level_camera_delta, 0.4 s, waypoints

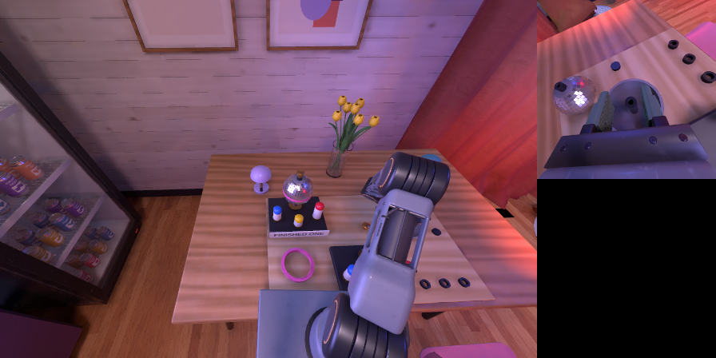R 541 649 420, 83 50 -26, -30 0 -95, 44. Base. Camera 776, 0 73 68, 100 0 0

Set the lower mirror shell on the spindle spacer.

R513548492500500500500 B500500500
